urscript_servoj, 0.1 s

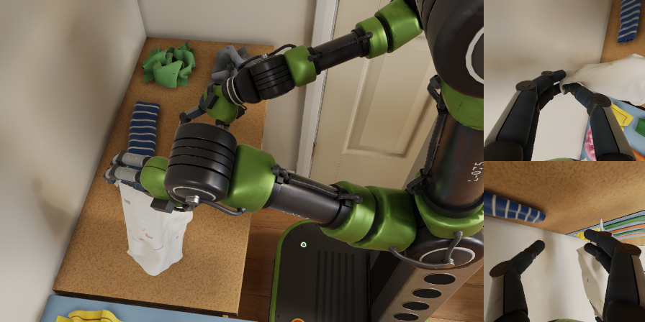R joints -26 -24 104 -43 -28 -68, 434 -35 887, 47 60 -64, -79 62 0, 60, tips 0 -39 145, 12 37 147, -12 38 146. L joints 6 -16 138 17 -102 -12, 479 176 1101, 85 -30 -44, -47 -4 -88, 0, tips 0 5 147, 12 -6 147, -12 -6 148. Torso joints 744. Base. Camera 223 535 1697, 10 -56 -82, -99 -14 -3
servoj([-0.4558, -0.4132, 1.8102, -0.7495, -0.4910, -1.1842]) # right
rq_move(134) # right
set_thumb([0.000, -0.039, 0.145]) # right
set_index([0.012, 0.037, 0.147]) # right
set_middle([-0.012, 0.038, 0.146]) # right
servoj([0.1049, -0.2830, 2.4017, 0.3011, -1.7724, -0.2111]) # left
rq_move(255) # left
set_thumb([0.000, 0.005, 0.147]) # left
set_index([0.012, -0.006, 0.147]) # left
set_middle([-0.012, -0.006, 0.148]) # left
set_torso([0.744])
set_base([0.000, 0.000, 0.0000])

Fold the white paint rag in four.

set_index([0.012, 0.038, 0.147]) # right
set_thumb([0.000, -0.019, 0.132]) # left
set_index([0.012, 0.012, 0.138]) # left
set_middle([-0.012, 0.015, 0.137]) # left
set_base([0.000, 0.000, -0.0001])
